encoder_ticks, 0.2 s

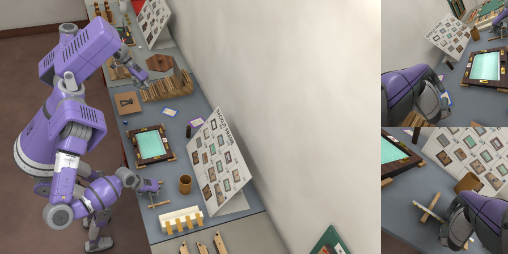R joints -17 45 10 137 23 -60 30, 304 -294 7, -4 0 -100, 100 0 -4, 7, tips 17 31 106, 18 63 108, 6 43 74, -10 41 66. L joints 63 87 -45 132 84 -44 -2, 400 229 183, 6 -5 -100, -70 71 -8, 5, tips 17 -32 106, 18 -61 108, 7 -43 74, -10 -40 66. Torso joints 443. Base. Camera 150 -1142 1388, 25 63 -73, 95 -32 4
1859,2556,2165,3608,2310,1367,2387,7,17,31,106,18,63,108,6,43,74,-10,41,66,2761,3040,1532,3551,3006,1543,2030,5,17,-32,106,18,-61,108,7,-43,74,-10,-40,66,443,0,0,2048

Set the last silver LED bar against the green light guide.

1859,2556,2165,3609,2310,1367,2387,1,17,36,106,18,58,108,6,44,74,-10,41,66,2761,3040,1532,3551,3006,1543,2030,5,17,-32,106,18,-61,108,7,-43,74,-10,-40,66,443,0,0,2048
